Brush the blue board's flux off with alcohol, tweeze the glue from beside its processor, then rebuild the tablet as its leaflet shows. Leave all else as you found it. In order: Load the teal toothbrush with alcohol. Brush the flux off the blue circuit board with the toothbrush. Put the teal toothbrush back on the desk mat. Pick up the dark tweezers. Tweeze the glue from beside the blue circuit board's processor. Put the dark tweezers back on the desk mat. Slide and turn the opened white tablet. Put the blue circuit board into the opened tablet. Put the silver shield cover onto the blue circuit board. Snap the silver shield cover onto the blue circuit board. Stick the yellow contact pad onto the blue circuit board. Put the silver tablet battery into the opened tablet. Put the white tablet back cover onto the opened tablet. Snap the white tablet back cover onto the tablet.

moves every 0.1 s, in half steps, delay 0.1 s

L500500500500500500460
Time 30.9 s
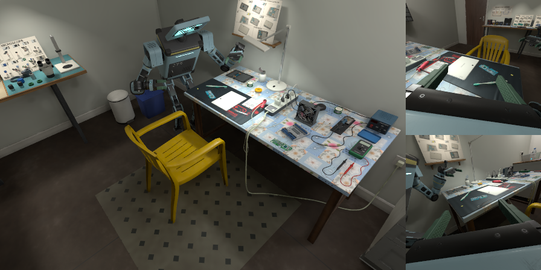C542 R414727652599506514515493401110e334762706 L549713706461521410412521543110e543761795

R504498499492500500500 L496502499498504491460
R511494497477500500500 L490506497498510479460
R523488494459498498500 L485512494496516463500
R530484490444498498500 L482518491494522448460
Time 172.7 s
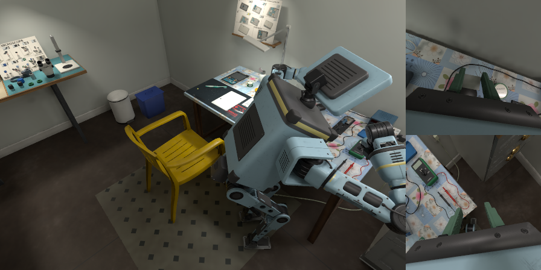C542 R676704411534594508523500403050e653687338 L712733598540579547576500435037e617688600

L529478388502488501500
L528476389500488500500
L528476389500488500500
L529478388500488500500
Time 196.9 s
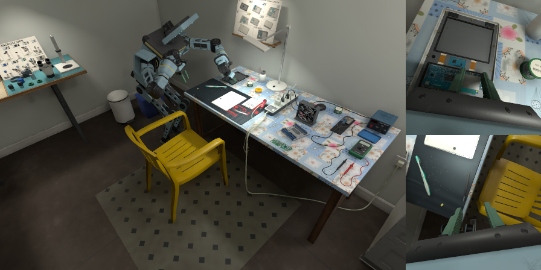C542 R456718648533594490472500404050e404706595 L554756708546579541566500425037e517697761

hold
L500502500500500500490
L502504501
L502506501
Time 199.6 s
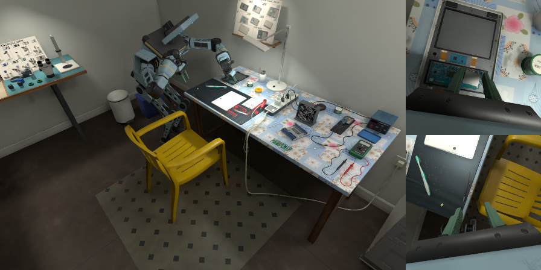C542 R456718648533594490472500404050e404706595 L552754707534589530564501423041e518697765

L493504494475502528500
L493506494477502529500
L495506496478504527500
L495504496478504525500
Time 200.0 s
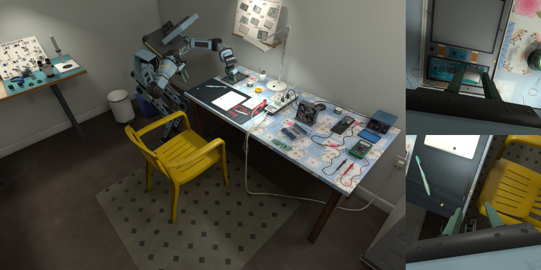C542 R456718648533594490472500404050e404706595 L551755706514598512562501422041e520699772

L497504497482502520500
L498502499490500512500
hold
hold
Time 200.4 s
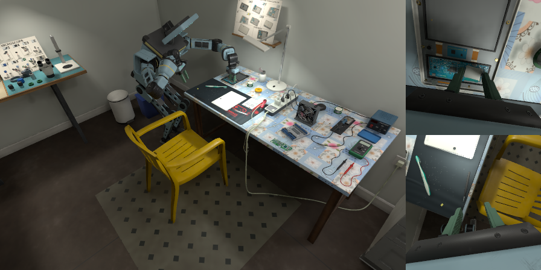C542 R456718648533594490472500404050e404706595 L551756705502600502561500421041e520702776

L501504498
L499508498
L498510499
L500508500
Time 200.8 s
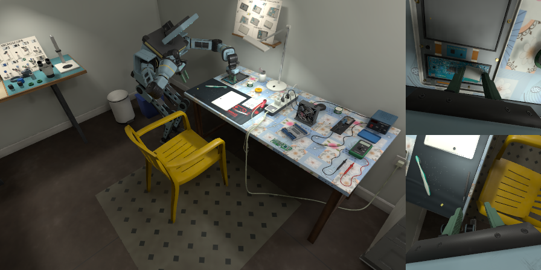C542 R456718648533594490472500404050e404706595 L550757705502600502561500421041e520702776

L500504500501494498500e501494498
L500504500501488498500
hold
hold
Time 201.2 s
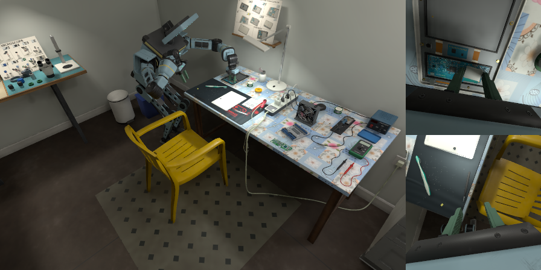C542 R456718648533594490472500404050e404705595 L550757705503600502565500424041e520701776

hold
L501504498500500500495
hold
hold
hold
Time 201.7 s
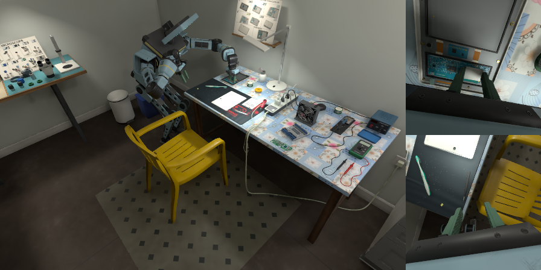C542 R456718648533594490472500404050e404705595 L550757705503600503565500424037e520701775

hold
hold
L500504500500500500504
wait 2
L500500500
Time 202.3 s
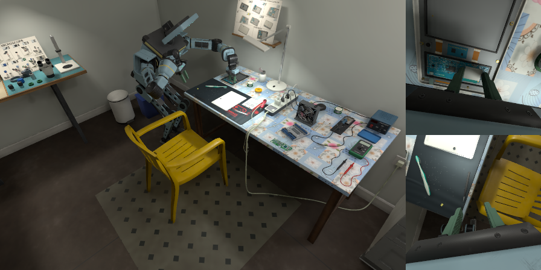C542 R456718648533594490472500404050e404705595 L550757705503600503565500424041e520701775

L500496500
L500492500
L500492500
hold
L500498500
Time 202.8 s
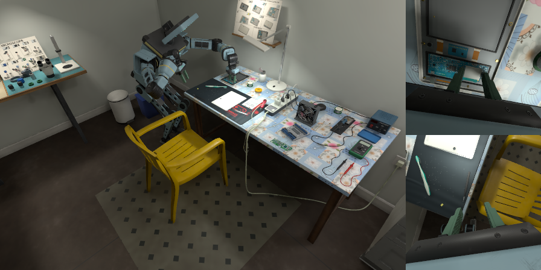C542 R456718648533594490472500404050e404705595 L550756705503600503565500424041e520701775

hold
hold
L500502500497500503466
L502504501494500505500
hold
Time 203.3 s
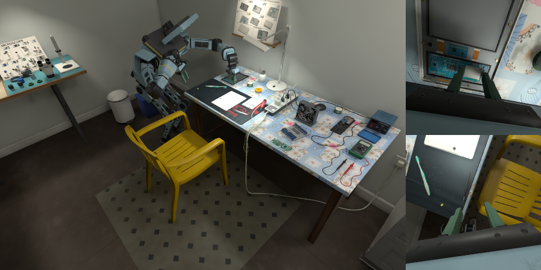C542 R456718648533594490472500404050e404705595 L550756705502600502565500424040e520701776

hold
hold
hold
hold
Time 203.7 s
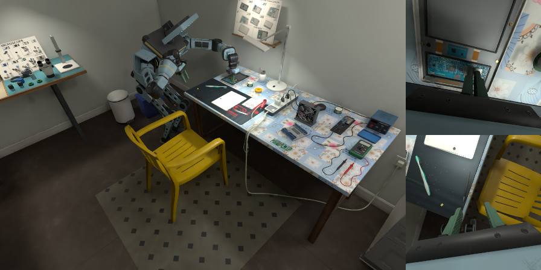C542 R456718648533594490472500404050e404705595 L551756705501600500565500424004e520701776

hold
L498502499
L498506499502500501500
L500508500
L500510500
L500514500
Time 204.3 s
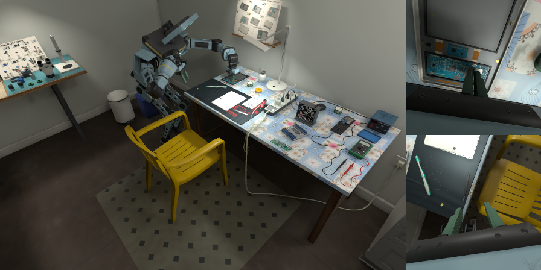C542 R456718648533594490472500404050e404705595 L550757705501600501565500424004e520702776

L500516500
L500518500
L500522500
L502502499
L500502500
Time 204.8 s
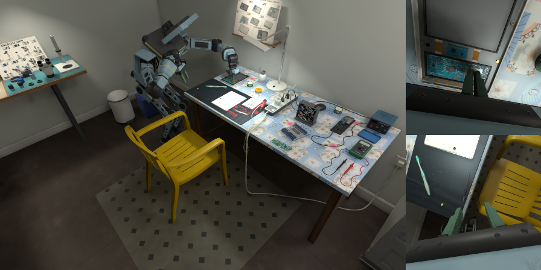C542 R455718648533594490472500404050e404705595 L550757705501600501565500424004e520702776

hold
hold
L500502500
hold
hold
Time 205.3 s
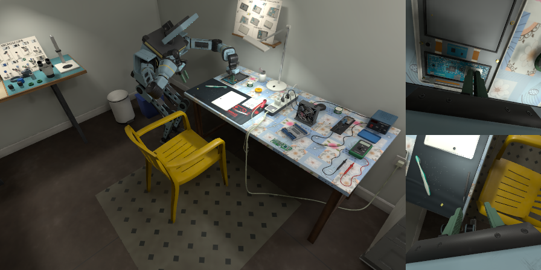C542 R456718648533594490472500404050e404705595 L550757705501600501565500424004e520702776

L500494500
L500484500
L500482500
hold
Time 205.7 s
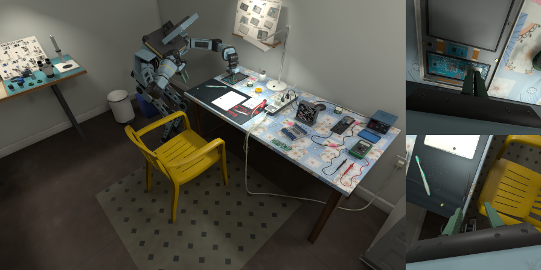C542 R456718648533594490472500404050e404705595 L550755705501600501565500424004e520701776

L500498500
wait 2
R500500487500498500500e479492492 L498488499
R496500470500496500500e451482483 L492470498500500500514
R491502445500494500500e415470477 L467460490501504496500
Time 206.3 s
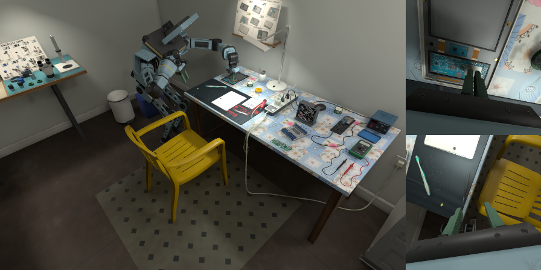C542 R456718647533594491472500404050e402705595 L550753705501600501565500424004e520700776

R490502420500490500500e390474478 L432460482504510493500
R488500399500488500500e383486487 L403474474507514490500
R487500388500486500500e388492497 L390490470508518488500
R488502392500486500500e407490504 L384500468508518488500
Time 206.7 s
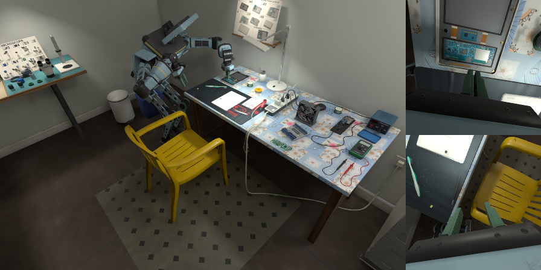C542 R454719631534594493479500402050e381700591 L537746701506600503560499420004e520697776

R489502401498488499500 L382500470508518488500
R491502424498492499500 L382500470508518488500
R494500448500494500500 L382500468507518490500
R498500472 L383498466507518490500e477468420
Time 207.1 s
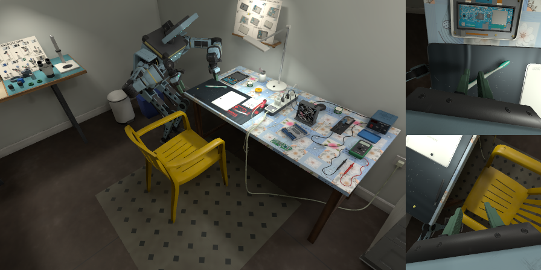C542 R451719610534594496487500401050e364698592 L512746695517598507548498412018e519696766

L382500468508518488500e469448414
L389500472508516488500e461446413
L402504473505516489500e457466419
L429514479504512493500
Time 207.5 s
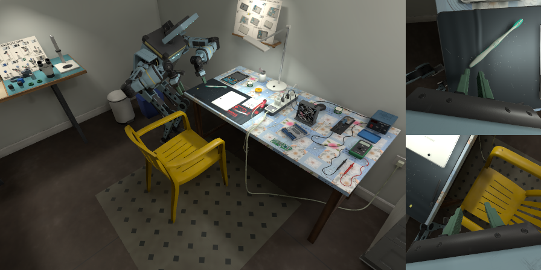C542 R451719606534594497489501401050e363698592 L486746688528596510536499407018e512687748

L458520488503506497500
L483518495
hold
hold
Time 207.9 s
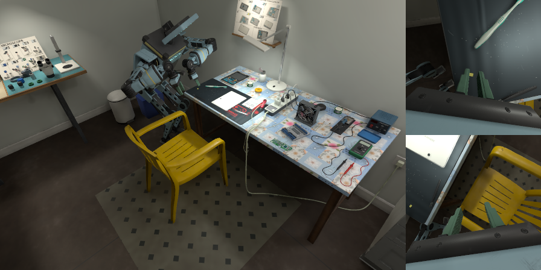C542 R451719606534594497489501401050e363698592 L476749685532594510531500405018e507687739

hold
L499512502
L498524501500498500500
L498528501501496498500
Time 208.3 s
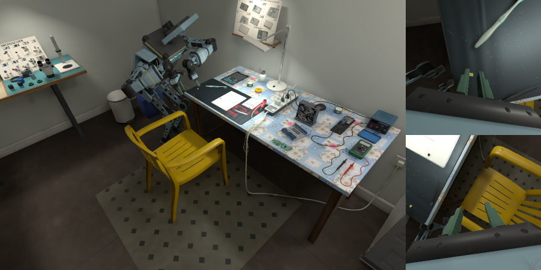C542 R451719606534594497489501401050e363698592 L476750685532594510531500405018e507688739

L499522502501496498500
L499514502
hold
hold
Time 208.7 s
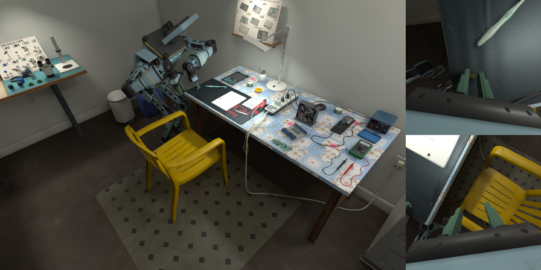C542 R451719606534594497489501401050e363698592 L475755685532594511533500406018e506691738

hold
L501502498
L501506498
L500508500
L500508500500498500500
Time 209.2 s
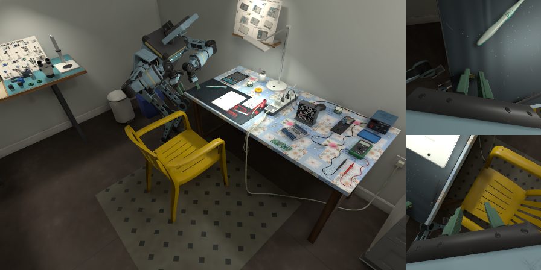C542 R451719606534594497489501401050e363698592 L475756685532594511533500406018e506691738

L500508500
L500508500
L500508500
hold
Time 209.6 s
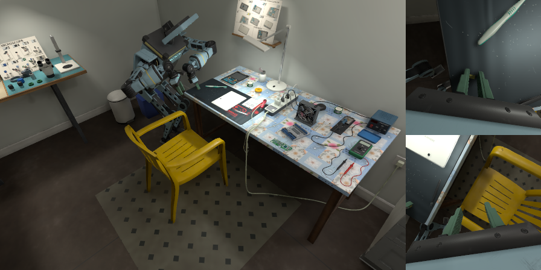C542 R451719606534594497489501401050e363698592 L475757685532594512534500406018e506692737

L500500500
hold
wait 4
L500500500500500500497
hold
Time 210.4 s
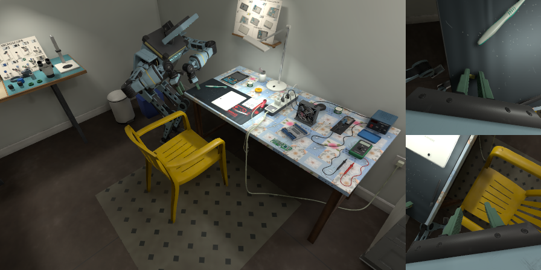C542 R451719606534594497489501401050e363698592 L475757685532594512534500406017e506692737

L500500500500500500497
hold
L500500500500500500497
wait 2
L500500500500500500496
L500500500500500500509
hold
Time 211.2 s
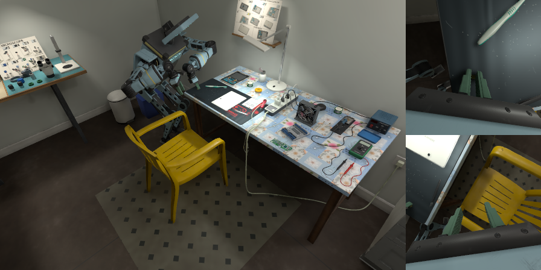C542 R451719606534594497489501401050e363698592 L475757685532594512534500406012e506692737

hold
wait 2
L504484501
L511468505
L533462514500494500500
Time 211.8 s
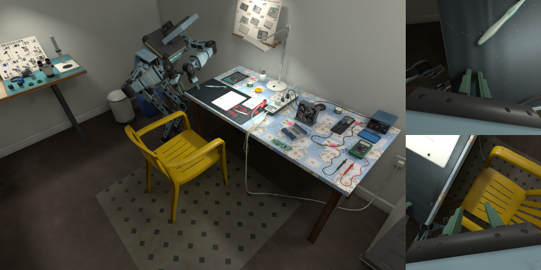C542 R451719606534594497489501401050e363699592 L476756685532594512534500406012e506692738

L559464526500490500500
L583476537500486500500
L600488542500484500500
L606498544500484500500
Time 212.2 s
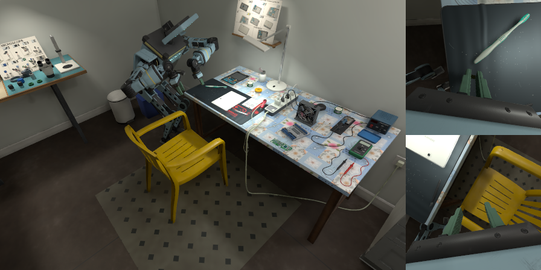C542 R451719606534594497489501401050e363698592 L487749690531594513540500408012e512688747

L605500545500484500500e526494574
L605500545500482500500e520496566
L605500545501482498500e516496561
L605500545501484498500
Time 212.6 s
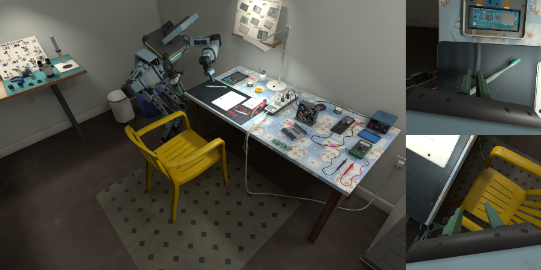C542 R451719606534594497489501401050e363698592 L508748699529594517550500413012e518687764

L604498543500484500500
L593504540500484500500
L578508533501488498500
L550516523501492498500
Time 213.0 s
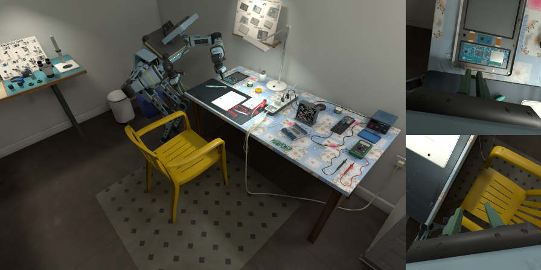C542 R451719606534594497489501401050e363698592 L533749709526594521562500422012e520688775

L526520512
L510514503
L502504501
hold
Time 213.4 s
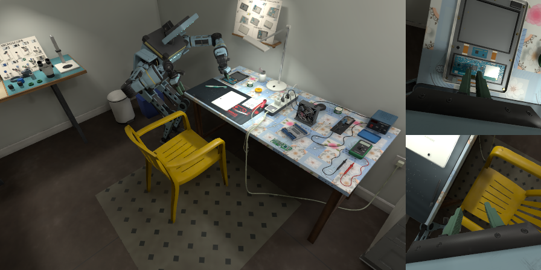C542 R451719606534594497489501401050e363698592 L540752712526594522565500424012e520690777

hold
L500510500
L500518500500498500500
L500520500
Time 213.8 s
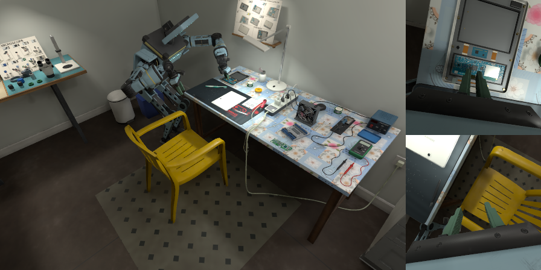C542 R451719606534594497489501401050e363698592 L540753712526594522565500424012e520690777

L499518498
hold
L500504500
L500500500
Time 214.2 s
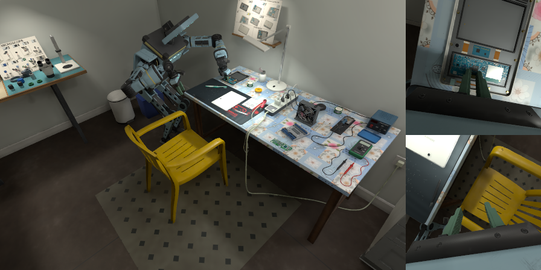C542 R451719606534594497489501401050e363698592 L540756712526594522565500424012e520692776

hold
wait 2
L500502500502500501500
L500504500e499494496
L500504500500500500510
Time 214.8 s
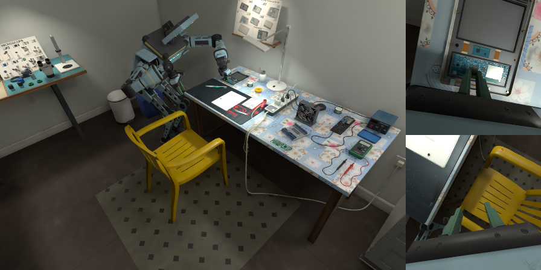C542 R451719606534594497489501401050e363698592 L540757712526594523565500424012e520692776

L500500500500500500506
hold
hold
hold
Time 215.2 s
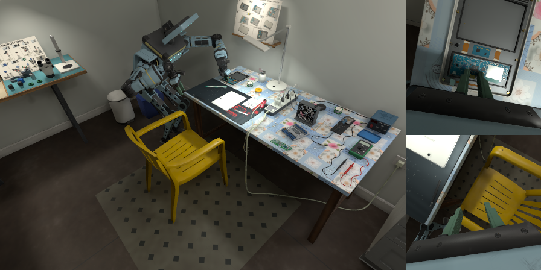C542 R451719606534594497489501401050e363698592 L540757712526594523565500424018e520691775

hold
hold
L500492500
L500484500
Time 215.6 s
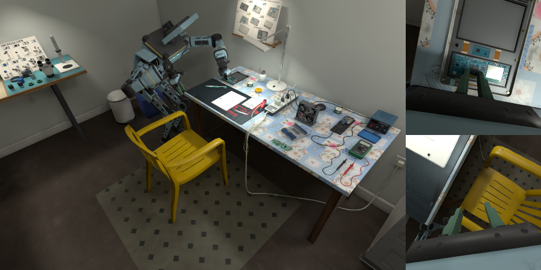C542 R451719606534594497489501401050e363698592 L540757712526594523565500424018e520691775

L500478500
L500476500
L500484500
hold
